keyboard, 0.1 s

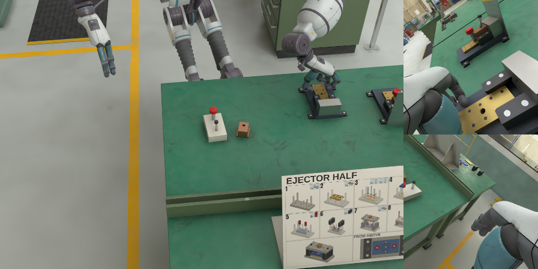R -377 1062 1405, 0 100 0, 39 0 -92, 119, tips 21 -14 152, 30 130 154, 6 130 155. L 454 1305 1496, 2 100 -2, -100 1 -10, 32, tips 24 -22 136, 24 -93 136, 9 -55 79. Base. Camera 1326, -2 72 69, 100 2 0

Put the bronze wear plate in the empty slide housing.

L> f1 w10 z2 index -1 1 -1 middle 0 -1 2
